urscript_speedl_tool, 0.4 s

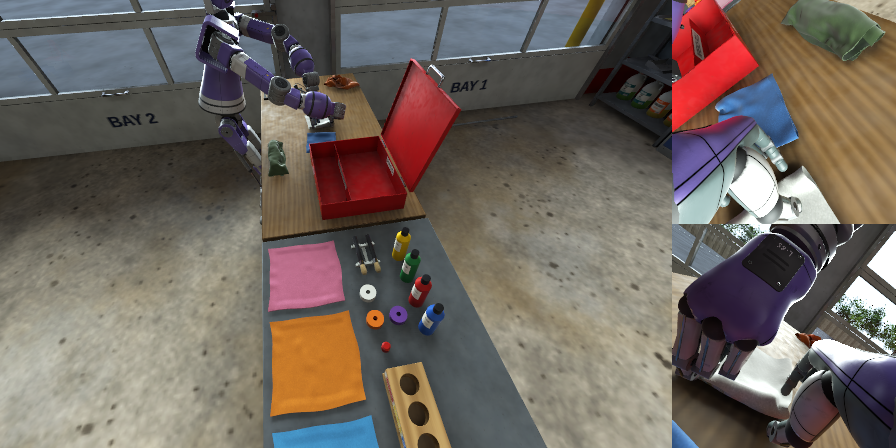R -44 836 1459, -6 94 34, -16 -34 93, 21, tips 15 22 124, 15 72 125, 6 44 74, -10 40 66. L -145 834 1446, -6 94 34, -17 -34 92, 21, tips 15 -22 124, 16 -72 125, 6 -43 74, -10 -40 66. Base. Camera 1734, -1 76 64, 100 2 0

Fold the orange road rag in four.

speedl(in_tool([-0.001, -0.005, -0.053, 0.18, -0.01, 0.00]), a=5) # right
rq_move(193) # right
set_thumb([0.002, -0.004, 0.000]) # right
set_index([0.000, 0.005, 0.000]) # right
set_middle([0.000, 0.000, 0.000]) # right
set_ring([0.000, 0.000, 0.000]) # right
speedl(in_tool([0.003, 0.009, -0.047, 0.17, 0.02, 0.00]), a=5) # left
rq_move(195) # left
set_thumb([0.000, 0.004, 0.000]) # left
set_index([0.000, 0.000, 0.000]) # left
set_middle([0.000, 0.000, 0.000]) # left
set_ring([0.000, 0.000, 0.000]) # left
set_base([0.000, 0.000, 0.000])
